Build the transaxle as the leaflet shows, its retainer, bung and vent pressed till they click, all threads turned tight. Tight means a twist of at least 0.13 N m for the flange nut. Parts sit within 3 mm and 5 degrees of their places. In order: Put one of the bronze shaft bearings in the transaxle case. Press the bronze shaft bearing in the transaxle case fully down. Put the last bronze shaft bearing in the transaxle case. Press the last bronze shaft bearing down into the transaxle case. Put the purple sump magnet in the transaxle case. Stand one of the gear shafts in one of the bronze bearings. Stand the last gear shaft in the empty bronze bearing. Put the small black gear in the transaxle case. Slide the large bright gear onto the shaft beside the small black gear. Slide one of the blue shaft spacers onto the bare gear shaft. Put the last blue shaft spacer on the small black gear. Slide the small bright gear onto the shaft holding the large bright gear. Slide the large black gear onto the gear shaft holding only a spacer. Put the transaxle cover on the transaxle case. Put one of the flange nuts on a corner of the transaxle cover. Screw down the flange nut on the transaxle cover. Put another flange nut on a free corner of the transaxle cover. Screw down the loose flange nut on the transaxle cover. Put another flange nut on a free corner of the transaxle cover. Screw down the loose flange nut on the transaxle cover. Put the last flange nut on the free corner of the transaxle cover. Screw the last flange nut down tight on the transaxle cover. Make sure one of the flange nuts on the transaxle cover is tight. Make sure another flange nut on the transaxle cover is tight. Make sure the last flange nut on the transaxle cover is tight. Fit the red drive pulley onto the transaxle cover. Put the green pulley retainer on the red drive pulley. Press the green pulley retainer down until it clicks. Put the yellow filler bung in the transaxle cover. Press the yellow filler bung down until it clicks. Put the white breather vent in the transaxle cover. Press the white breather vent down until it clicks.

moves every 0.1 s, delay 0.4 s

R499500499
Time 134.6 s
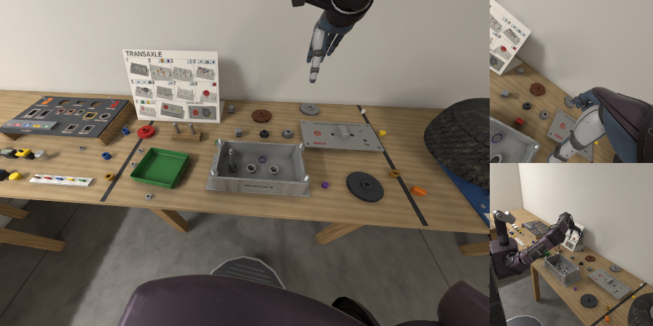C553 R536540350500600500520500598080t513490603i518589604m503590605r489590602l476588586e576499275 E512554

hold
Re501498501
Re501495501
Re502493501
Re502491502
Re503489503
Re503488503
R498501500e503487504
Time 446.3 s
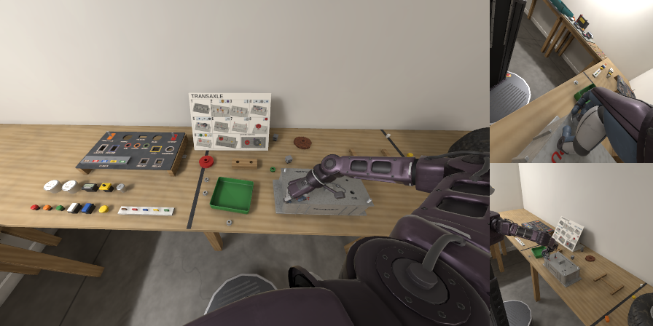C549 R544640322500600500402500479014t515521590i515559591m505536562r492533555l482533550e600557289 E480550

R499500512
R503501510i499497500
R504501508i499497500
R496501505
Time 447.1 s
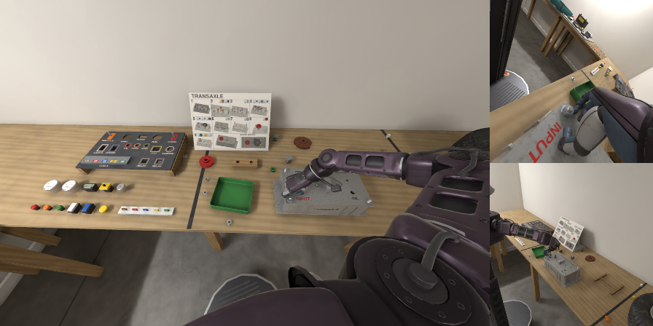C549 R543640328500600500402500479014t514521590i514559592m505536562r492533555l482533550e598558292 E480550

R502499494
R505500493i500501500
R505500491t502500501
R502500489
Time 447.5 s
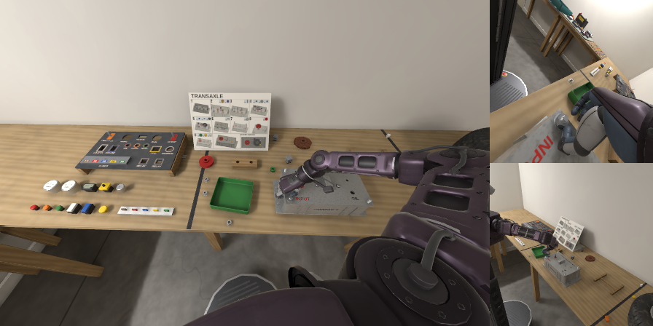C549 R537640327500600500402500479013t514520590i514557591m505536562r492533555l482533550e596559294 E480550

R499500488t504501501
R496500489t504501500
R494500491
R501501492
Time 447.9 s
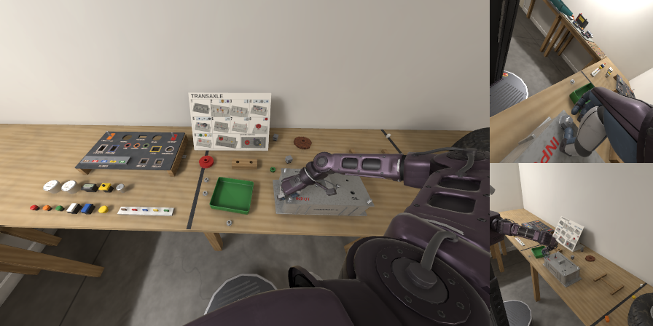C549 R539640324500600501402500479014t512520590i514558591m505536562r492533555l482533550e597558292 E480550

R511501495t501503499
R517500501
R516500508t499500500
R506500508t498499500
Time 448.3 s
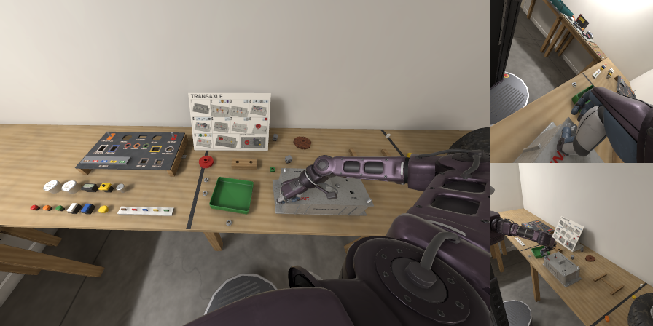C549 R538640321500600501402500479015t515520591i514558591m505536562r492533555l482533550e598558291 E480550

R496500505
R493500506
R493500509
R495500512i499501501
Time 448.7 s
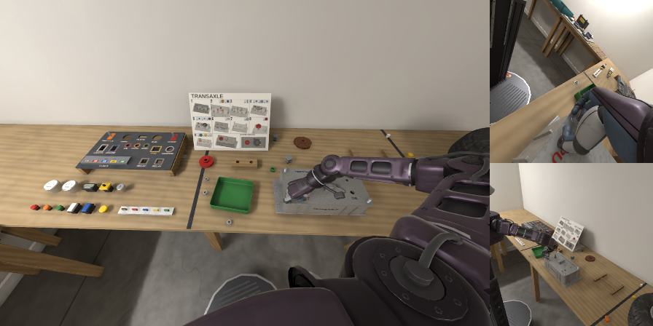C549 R544640322500600500402500479013t515522590i514558591m505536562r492533555l482533550e600557289 E480550

R498500513
R503501511i499498500
R504501508
R496501506i499497500
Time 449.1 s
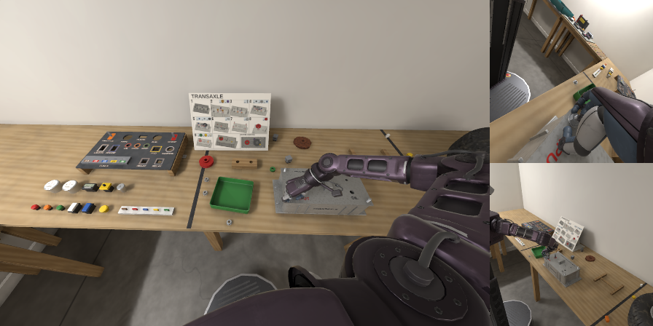C549 R543640325500600500402500479014t514521590i515559592m505536562r492533555l482533550e599558291 E480550

R486501504i500497500e493500510
R481501498i499498500
R483499492i500500499
R492499491i500501500
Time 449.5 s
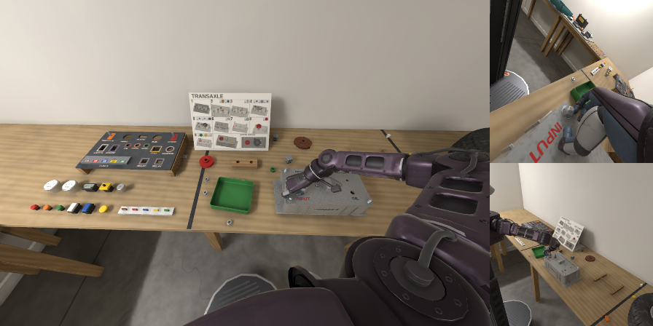C549 R543640328500600500402500479014t514521590i514560592m505536562r492533555l482533550e598558292 E480550

R502499494i500501500
R505500492
R504500490t504501500
R501499488
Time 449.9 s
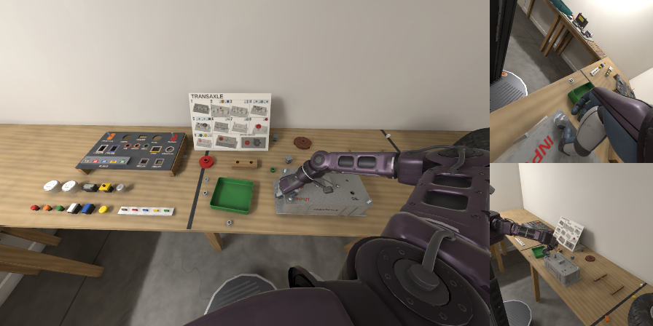C549 R537641327500600501402500479014t513520591i514557591m505536562r492533555l482533550e596559294 E480550

R498500488t505502499
R495500490
R494500491t503504498
R501500492
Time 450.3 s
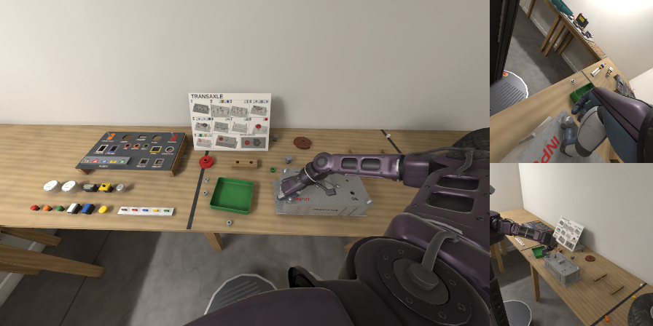C549 R539641325500600501402500479015t511520591i514558592m505536562r492533555l482533550e597558293 E480550

R511500494t500505497
R517499501t499502499
R516499508t498500500
R506500508t498498501
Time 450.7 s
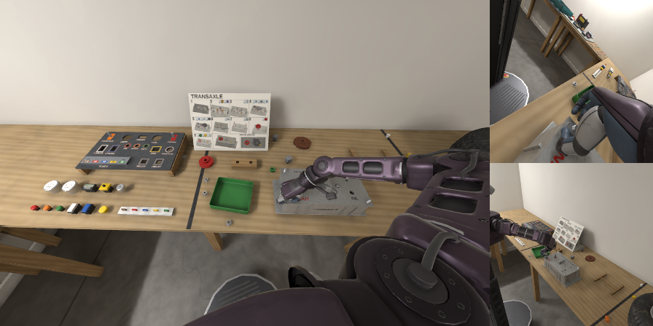C549 R538641321500600500402500479015t516519591i514558592m505536562r492533555l482533550e598558292 E480550

R497501505
R493501507
R494501509
R496501511i499498500m500501501
